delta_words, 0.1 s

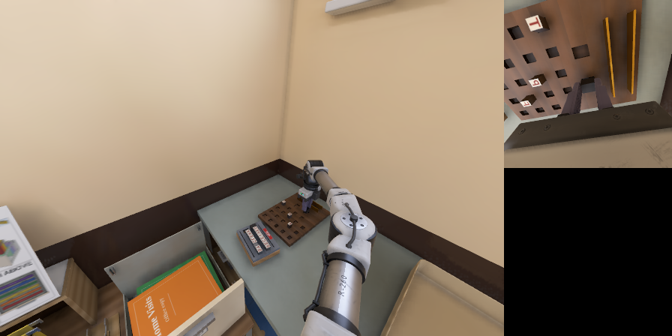R 270 577 630, 1 100 0, 79 -1 61, 25. Base. Camera 1426, 0 49 87, 100 0 0

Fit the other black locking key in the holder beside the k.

R left 7 up 30 near 3 close 25 B500500500
